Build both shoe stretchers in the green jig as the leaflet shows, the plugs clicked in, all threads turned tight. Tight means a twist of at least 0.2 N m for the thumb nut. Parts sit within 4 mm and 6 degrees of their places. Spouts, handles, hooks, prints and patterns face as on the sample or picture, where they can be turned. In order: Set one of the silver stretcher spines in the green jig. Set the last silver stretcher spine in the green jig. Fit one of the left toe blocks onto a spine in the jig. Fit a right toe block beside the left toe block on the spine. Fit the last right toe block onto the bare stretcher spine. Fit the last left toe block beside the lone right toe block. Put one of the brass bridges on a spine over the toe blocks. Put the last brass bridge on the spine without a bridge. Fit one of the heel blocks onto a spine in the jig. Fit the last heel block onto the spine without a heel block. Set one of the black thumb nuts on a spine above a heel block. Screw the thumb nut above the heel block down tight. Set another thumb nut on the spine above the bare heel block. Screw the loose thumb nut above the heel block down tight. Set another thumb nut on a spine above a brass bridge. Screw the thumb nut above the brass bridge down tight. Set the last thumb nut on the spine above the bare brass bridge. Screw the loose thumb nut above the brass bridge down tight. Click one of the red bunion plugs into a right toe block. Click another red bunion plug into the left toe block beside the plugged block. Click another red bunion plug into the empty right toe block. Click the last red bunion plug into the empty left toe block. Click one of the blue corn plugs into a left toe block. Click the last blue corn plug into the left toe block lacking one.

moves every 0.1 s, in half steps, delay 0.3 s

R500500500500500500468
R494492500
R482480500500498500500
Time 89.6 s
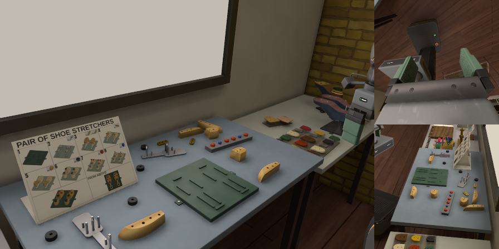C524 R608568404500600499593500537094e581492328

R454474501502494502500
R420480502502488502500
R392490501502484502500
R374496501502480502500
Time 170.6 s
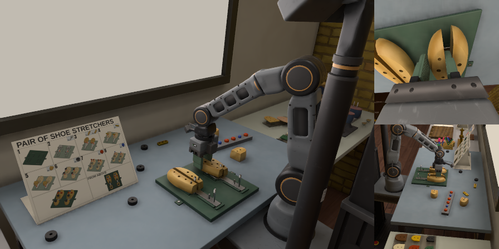C524 R522638484500600501571499571035e580541442

hold
hold
R498502500500500500510
R498502498500500500504
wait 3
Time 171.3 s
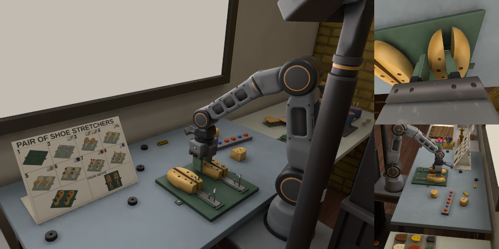C524 R522640484501600500571499571035e579541443

R500500500
hold
R498500502
R494500506
R490500510
R490500510
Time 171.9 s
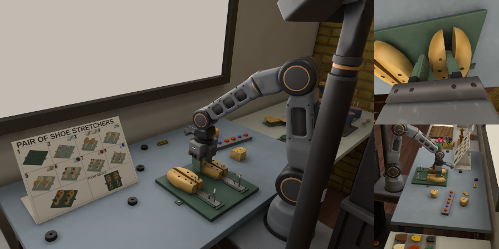C524 R522641483500600500571499571039e579541443

hold
hold
hold
R500486500
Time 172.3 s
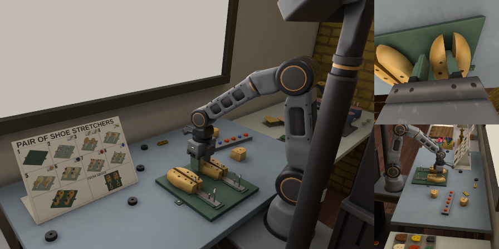C524 R520641485501600500571499571039e577541445

R500472500
R500454504
R500446510500506500500
R497458534500518500500
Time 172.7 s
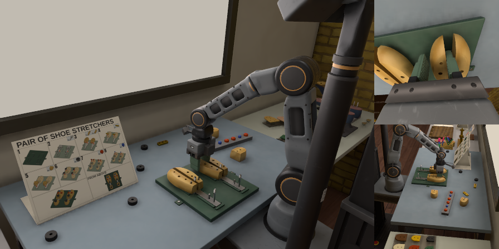C524 R520640485501600500571499571039e577541444

R494480562500532500500
R491496596498546500500
R491500618500556500500
R490502632500558500500
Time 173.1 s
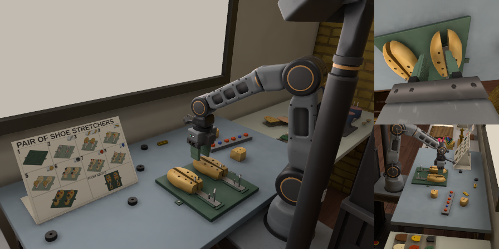C524 R520630488500600501575499567039e580541443

R490500634500558500500
R490500632500556500500
R491502630502552500500
R491508626502548498500
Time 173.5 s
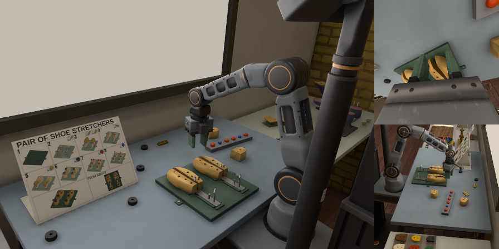C524 R518630510500600500593500536039e572544455

R491518612502544500500
R494540582502532500500
R497554548502518500500
R497546520
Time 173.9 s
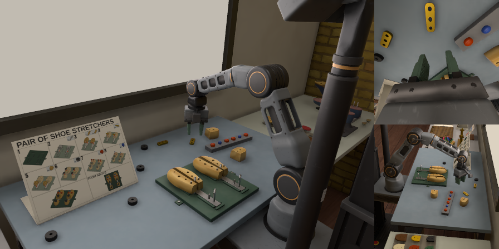C524 R516630537501600499600499499039e564554472

R498528506500502500500
R500512500
R500506500
R500502500
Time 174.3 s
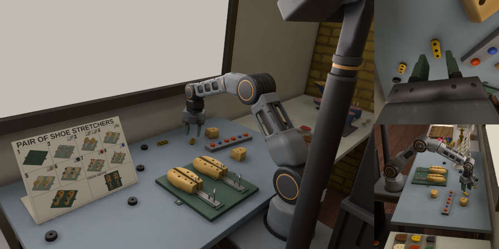C524 R515639549501600500599499483039e560563481

hold
hold
hold
R500506500
R500514500500500500491
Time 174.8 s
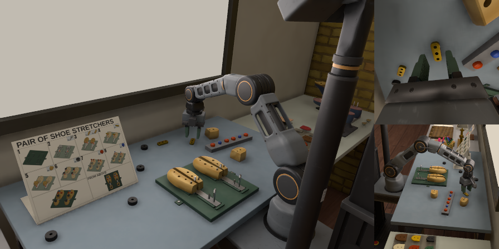C524 R515641549501600499598499483039e559563482

R500526500
R500532500
R500528500
R500518500
hold
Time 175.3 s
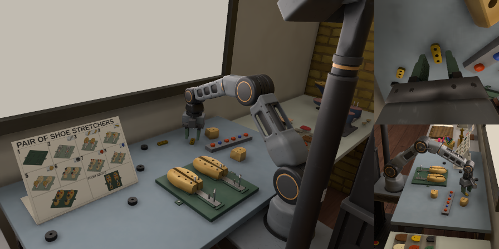C524 R515644549501600499598499483039e559564483

hold
R500500500502500500479
hold
hold
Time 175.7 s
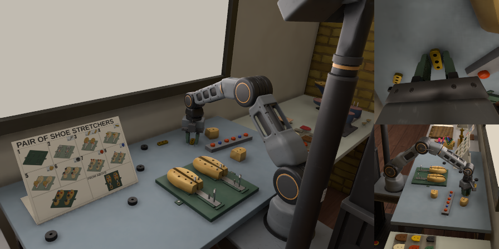C524 R515648549501600499598499483030e558565484

hold
hold
hold
R500490500
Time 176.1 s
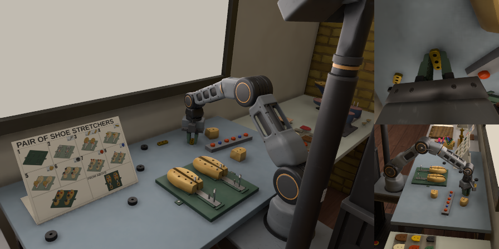C524 R515648549501600500598499483020e558565483

R500476498
R502446492500494502500
R506420482500482500500
R513406458500462500500
R520410435498440500500
R526432415498422500500
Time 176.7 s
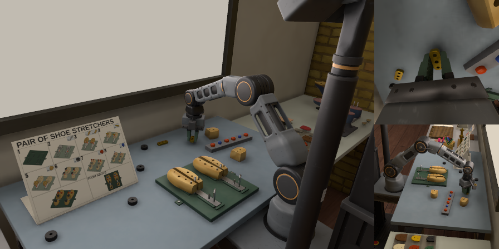C524 R515643548501600500599499484020e560563482

R531458405500412500500
R531484399500408498500
R531494399500404498500
R531500397498402500500
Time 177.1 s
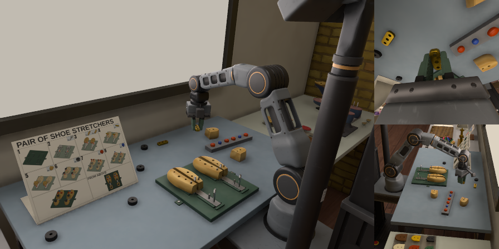C524 R519625536500600500597500523020e566552469

R531500399498402500500
R531500397500400500500
R531502397500398500500
R533502399500398500500
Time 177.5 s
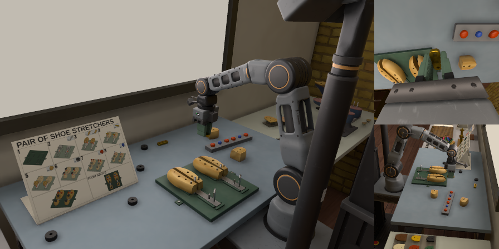C524 R526623516500600500562500579020e576543453

R533502401498398498500
R529500405500402498500
R524502415500410500500
R520514439498432500500
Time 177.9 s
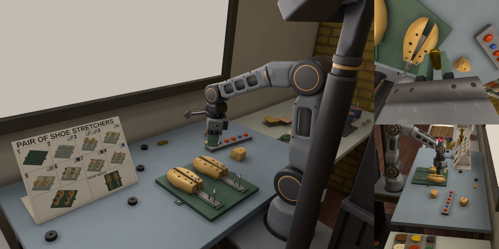C524 R532623495500600500495499600020e587540438

R513526462498458500500
R504528484498480500500
R500520494
R500512500
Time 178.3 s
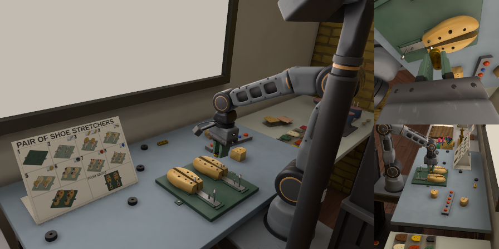C524 R537624478500600500438500579020e598540429

hold
hold
R500500500
hold
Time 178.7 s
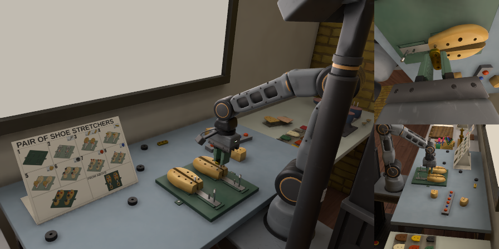C524 R538629475500600499431500573020e598540429

hold
R498506500
R498510500
R500510500
R500506500
R500504500
R500504500
